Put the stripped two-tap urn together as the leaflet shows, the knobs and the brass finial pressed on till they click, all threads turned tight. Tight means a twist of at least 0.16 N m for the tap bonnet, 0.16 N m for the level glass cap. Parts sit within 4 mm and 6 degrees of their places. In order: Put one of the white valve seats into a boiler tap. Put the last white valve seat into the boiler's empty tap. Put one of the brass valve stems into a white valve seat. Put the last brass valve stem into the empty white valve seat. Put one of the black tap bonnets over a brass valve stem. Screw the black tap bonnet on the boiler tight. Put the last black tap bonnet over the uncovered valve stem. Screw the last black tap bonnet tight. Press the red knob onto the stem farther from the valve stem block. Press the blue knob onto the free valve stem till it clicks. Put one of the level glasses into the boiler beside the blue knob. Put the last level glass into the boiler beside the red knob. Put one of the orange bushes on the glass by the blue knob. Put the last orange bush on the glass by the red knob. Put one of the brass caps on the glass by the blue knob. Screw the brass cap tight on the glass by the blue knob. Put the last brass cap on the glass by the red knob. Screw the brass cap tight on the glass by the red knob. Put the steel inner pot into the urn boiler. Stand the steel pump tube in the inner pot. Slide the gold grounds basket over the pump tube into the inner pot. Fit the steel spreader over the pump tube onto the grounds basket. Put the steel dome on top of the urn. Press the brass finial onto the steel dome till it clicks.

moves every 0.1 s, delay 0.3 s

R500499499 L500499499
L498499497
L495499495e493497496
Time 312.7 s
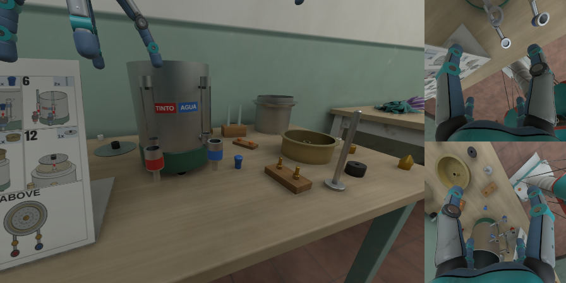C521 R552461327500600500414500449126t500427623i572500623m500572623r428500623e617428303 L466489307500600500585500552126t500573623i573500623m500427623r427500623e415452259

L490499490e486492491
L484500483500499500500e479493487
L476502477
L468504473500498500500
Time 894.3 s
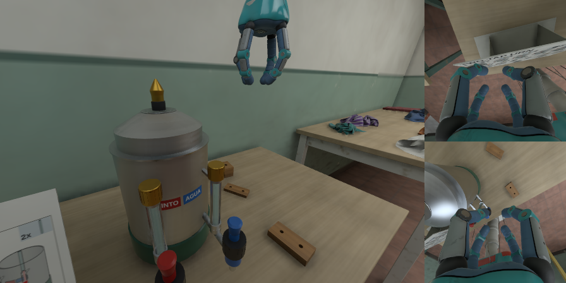C520 R522498334500600500567500426034t500476623i524500623m500524623r476500623e593452325 L386515244500600500538500593039t500526623i525500623m500474623r475500623e367460174

hold
hold
hold
hold
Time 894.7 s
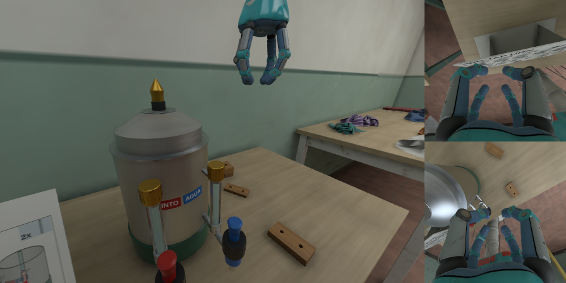C520 R522498334500600500567500426034t500476623i524500623m500524623r476500623e593452325 L386515244500600500538500593039t500526623i525500623m500474623r475500623e367460174

hold
hold
hold
hold
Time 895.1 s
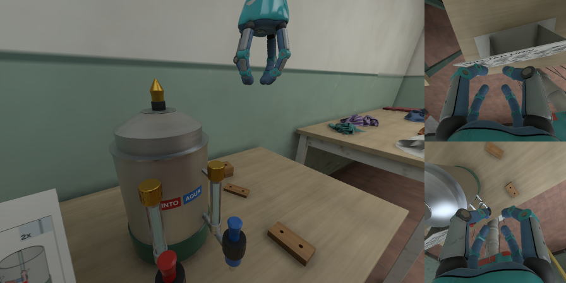C520 R522498334500600500567500426034t500476623i524500623m500524623r476500623e593452325 L386515244500600500538500593039t500526623i525500623m500474623r475500623e367460174

done
